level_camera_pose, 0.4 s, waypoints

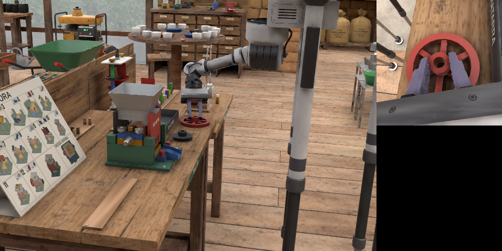R 42 568 1923, 5 68 -73, -100 0 -7, 31. Base. Camera 1399, 1 30 95, 100 -2 0
R510642731505568427400500493031 B500500500

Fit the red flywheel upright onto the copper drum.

R510619729505569428400501493000
